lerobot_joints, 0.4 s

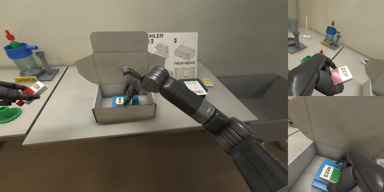R joints 74 22 -55 88 48 -67 64, 633 3 64, 0 51 -86, 100 0 0, 40, tips 15 9 125, 15 84 126, 6 43 74, -10 40 66, -21 40 59. L joints 64 77 -40 127 49 -64 114, 541 301 192, 56 -56 -61, -71 -71 0, 27, tips 15 -18 125, 15 -75 125, 6 -43 73, -10 -41 64, -21 -40 59. Torso joints 178. Base. Head -8 31. Camera 169 -11 468, 75 -12 -65, -14 -99 3
{"right_j1.pos": 73.5, "right_j2.pos": 21.6, "right_j3.pos": -54.7, "right_j4.pos": 87.7, "right_j5.pos": 48.1, "right_j6.pos": -67.3, "right_j7.pos": 63.7, "right_grip.pos": 42, "right_thumb_x.pos": 15.2, "right_thumb_y.pos": 8.8, "right_thumb_z.pos": 124.6, "right_index_x.pos": 15.0, "right_index_y.pos": 84.4, "right_index_z.pos": 125.8, "right_middle_x.pos": 6.3, "right_middle_y.pos": 43.3, "right_middle_z.pos": 74.3, "right_ring_x.pos": -9.9, "right_ring_y.pos": 40.5, "right_ring_z.pos": 66.2, "right_little_x.pos": -21.5, "right_little_y.pos": 39.6, "right_little_z.pos": 59.1, "left_j1.pos": 64.5, "left_j2.pos": 76.5, "left_j3.pos": -39.6, "left_j4.pos": 126.7, "left_j5.pos": 49.3, "left_j6.pos": -64.3, "left_j7.pos": 114.3, "left_grip.pos": 28, "left_thumb_x.pos": 14.7, "left_thumb_y.pos": -17.7, "left_thumb_z.pos": 124.6, "left_index_x.pos": 14.8, "left_index_y.pos": -75.4, "left_index_z.pos": 125.3, "left_middle_x.pos": 6.5, "left_middle_y.pos": -43.4, "left_middle_z.pos": 72.7, "left_ring_x.pos": -10.2, "left_ring_y.pos": -40.6, "left_ring_z.pos": 64.5, "left_little_x.pos": -21.1, "left_little_y.pos": -39.6, "left_little_z.pos": 58.6, "t1.pos": 178.3, "forward.pos": 0.0, "left.pos": 0.0, "turn_left.pos": 0.0, "pan.pos": -8.1, "tilt.pos": 31.0}

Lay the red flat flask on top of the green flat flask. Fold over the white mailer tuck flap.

{"right_j1.pos": 73.5, "right_j2.pos": 21.6, "right_j3.pos": -54.7, "right_j4.pos": 87.8, "right_j5.pos": 48.1, "right_j6.pos": -67.2, "right_j7.pos": 63.7, "right_grip.pos": 42, "right_thumb_x.pos": 15.2, "right_thumb_y.pos": 8.3, "right_thumb_z.pos": 124.6, "right_index_x.pos": 15.0, "right_index_y.pos": 84.2, "right_index_z.pos": 125.8, "right_middle_x.pos": 6.3, "right_middle_y.pos": 43.3, "right_middle_z.pos": 74.5, "right_ring_x.pos": -9.9, "right_ring_y.pos": 40.5, "right_ring_z.pos": 65.6, "right_little_x.pos": -21.3, "right_little_y.pos": 39.6, "right_little_z.pos": 59.1, "left_j1.pos": 64.4, "left_j2.pos": 76.6, "left_j3.pos": -39.6, "left_j4.pos": 126.7, "left_j5.pos": 49.2, "left_j6.pos": -64.3, "left_j7.pos": 114.4, "left_grip.pos": 10, "left_thumb_x.pos": 16.4, "left_thumb_y.pos": -33.8, "left_thumb_z.pos": 121.6, "left_index_x.pos": 17.1, "left_index_y.pos": -59.1, "left_index_z.pos": 122.3, "left_middle_x.pos": 6.5, "left_middle_y.pos": -43.4, "left_middle_z.pos": 68.6, "left_ring_x.pos": -10.1, "left_ring_y.pos": -40.6, "left_ring_z.pos": 60.5, "left_little_x.pos": -20.3, "left_little_y.pos": -39.7, "left_little_z.pos": 55.7, "t1.pos": 178.3, "forward.pos": 0.0, "left.pos": 0.1, "turn_left.pos": 0.0, "pan.pos": -8.0, "tilt.pos": 31.0}
